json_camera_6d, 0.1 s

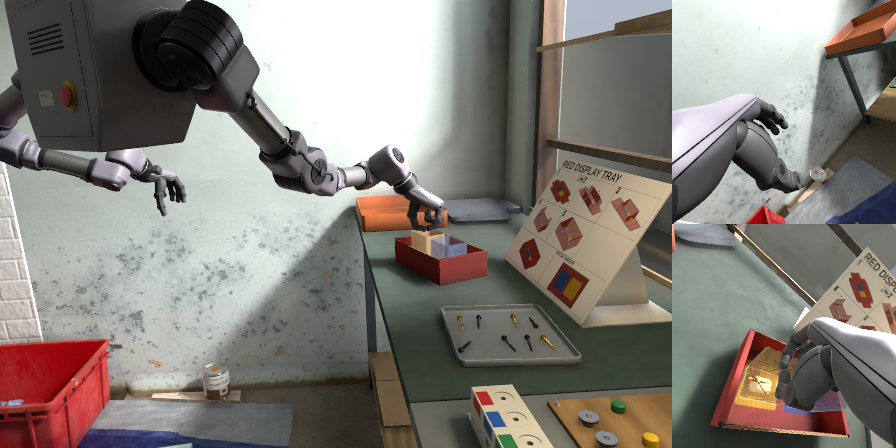R 243 22 1340, 5 97 24, 99 -8 10, 0, tips 15 37 108, 21 53 110, 5 45 64, -12 42 56, -28 39 51. L -476 -56 1466, 13 88 46, -29 48 -83, 70, tips 15 -4 124, 24 -89 125, 5 -89 125, -15 -90 122, -37 -90 109. Base. Camera 450, -5 -97 -25
{"right": {"position": [0.243, 0.022, 1.340], "rotation": [-0.116, -0.236, 0.965, 0.992, -0.076, 0.100], "gripper": 0.000, "thumb": [0.015, 0.037, 0.108], "index": [0.021, 0.053, 0.110], "middle": [0.005, 0.045, 0.064], "ring": [-0.012, 0.042, 0.056], "little": [-0.028, 0.039, 0.051]}, "left": {"position": [-0.476, -0.056, 1.466], "rotation": [0.947, 0.028, -0.319, -0.293, 0.475, -0.830], "gripper": 0.070, "thumb": [0.015, -0.004, 0.124], "index": [0.024, -0.089, 0.125], "middle": [0.005, -0.089, 0.125], "ring": [-0.015, -0.090, 0.122], "little": [-0.037, -0.090, 0.109]}, "base": [0.000, 0.000, 0.000]}

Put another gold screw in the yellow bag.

{"right": {"position": [0.243, 0.022, 1.339], "rotation": [-0.116, -0.239, 0.964, 0.992, -0.077, 0.100], "gripper": 0.004, "thumb": [0.015, 0.032, 0.108], "index": [0.022, 0.060, 0.110], "middle": [0.005, 0.044, 0.069], "ring": [-0.012, 0.041, 0.061], "little": [-0.028, 0.038, 0.055]}, "left": {"position": [-0.476, -0.056, 1.466], "rotation": [0.948, 0.028, -0.318, -0.293, 0.475, -0.830], "gripper": 0.070, "thumb": [0.015, -0.005, 0.124], "index": [0.025, -0.089, 0.125], "middle": [0.005, -0.089, 0.125], "ring": [-0.015, -0.090, 0.122], "little": [-0.037, -0.090, 0.109]}, "base": [0.000, 0.000, 0.000]}
